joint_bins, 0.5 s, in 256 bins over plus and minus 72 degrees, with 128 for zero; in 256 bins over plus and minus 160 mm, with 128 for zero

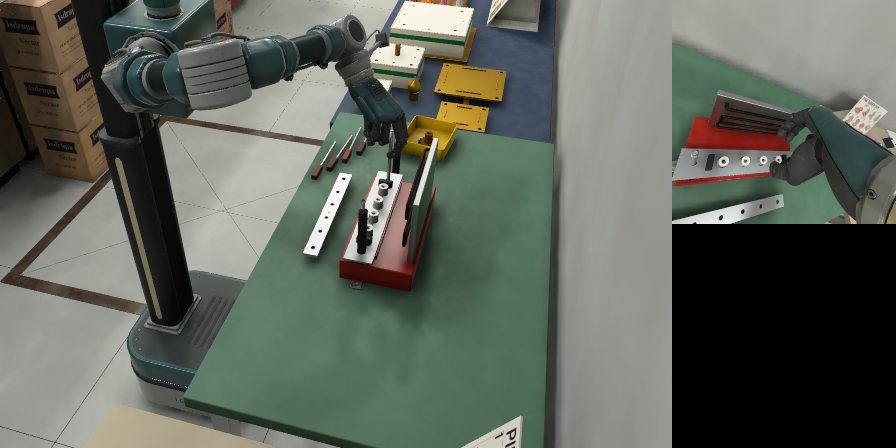R joints 119 33 -110 110 -105 88 -78, 544 -87 229, -1 -3 -100, 89 -46 0, 40, tips 15 19 124, 24 74 125, 6 75 125, -10 40 66, -22 39 60. Torso joints 643. Base. Camera 733 -1131 918, -20 74 -65, 96 27 1

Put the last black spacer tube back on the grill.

117 95 132 112 124 123 134 107 128 128 128 128 128 128 128 128 128 128 128 128 128 128 128 129 128 128 128
